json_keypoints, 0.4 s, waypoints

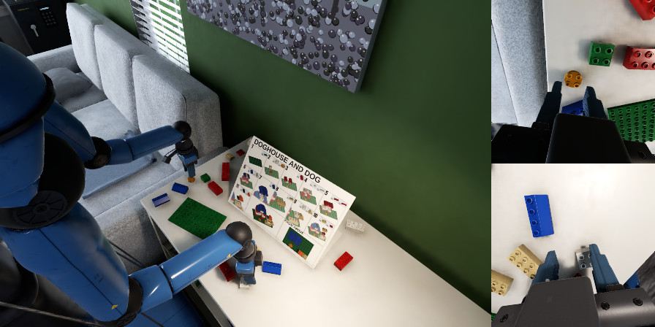R 401 -252 58, 12 -13 -98, -73 -68 0, 47. L 492 253 57, 0 0 -100, -13 -99 0, 34. Base. Camera 126 -548 978, 45 53 -72, 76 -65 0
{"right": {"points": [387.0, -236.0, 175.9, 425.8, -229.0, 57.7, 376.9, -274.7, 57.9]}, "left": {"points": [492.2, 252.7, 176.7, 488.8, 226.5, 56.6, 495.5, 279.6, 56.8]}, "base": [0.0, 0.0, 0.000]}

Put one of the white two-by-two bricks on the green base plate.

{"right": {"points": [378.2, -237.0, 177.3, 414.9, -230.1, 59.2, 371.3, -272.9, 59.0]}, "left": {"points": [492.5, 252.5, 177.2, 488.8, 226.2, 57.2, 495.1, 279.4, 57.3]}, "base": [-0.4, -0.1, 0.000]}
